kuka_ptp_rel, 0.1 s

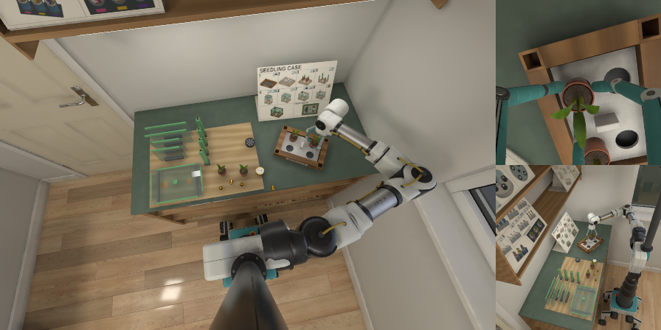R joints 85 77 -93 111 84 -82 -71, 491 -460 54, 0 0 -100, -27 96 0, 41, tips 0 -28 199, 23 13 199, -23 14 199. Torso joints 370. Base. Camera 54 -21 1030, 36 -5 -93, -17 -99 -1

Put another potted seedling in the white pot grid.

PTP_REL {A1 -0.14, A2 0.12, A3 -0.04, A4 0.00, A5 -0.07, A6 0.16, A7 -0.10}
GRIP(26.5)
